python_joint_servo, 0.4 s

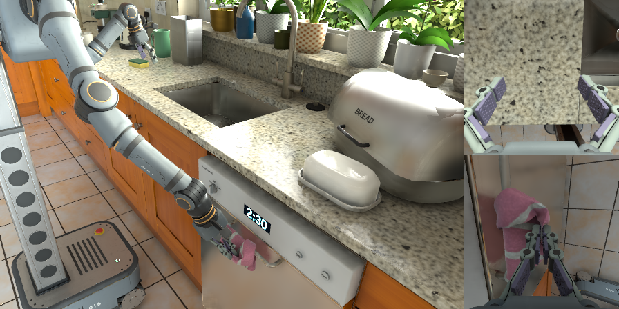R joints -7 49 33 90 -28 -155, 294 -717 695, 38 -25 -89, -92 0 -39, 2. L joints 19 1 113 1 -112 0, 535 217 1008, 34 0 -94, 0 -100 0, 106. Torso joints 776. Camera -155 -1275 1405, 55 68 -48, 79 -61 3
right.servo_j([-0.119, 0.862, 0.581, 1.577, -0.497, -2.703])
right.gripper.move(0.002)
left.servo_j([0.338, 0.009, 1.972, 0.011, -1.959, 0.005])
left.gripper.move(0.106)
torso.move(0.776)

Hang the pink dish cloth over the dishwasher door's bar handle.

right.servo_j([-0.146, 0.868, 0.600, 1.594, -0.492, -2.700])
right.gripper.move(0.030)
